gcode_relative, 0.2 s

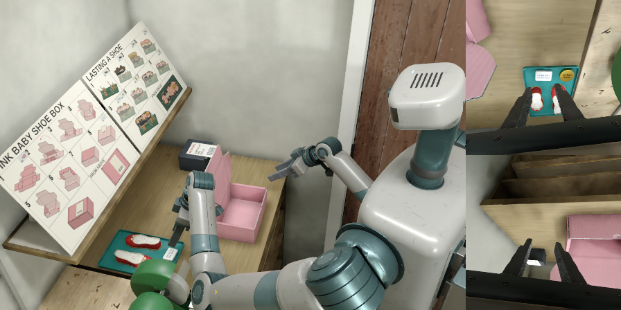R 657 -347 986, 71 15 -68, -20 98 0, 50. L 727 97 981, 34 22 -92, -54 84 0, 50. Base. Camera -138 740 2159, 53 -57 -63, -75 -66 -4

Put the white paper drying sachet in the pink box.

T1 G91 G1 X0.0 Y0.2 Z-0.4
T2 G91 G1 X2.1 Y0.3 Z-0.7 A0.0 B0.1 C0.2 S50.3
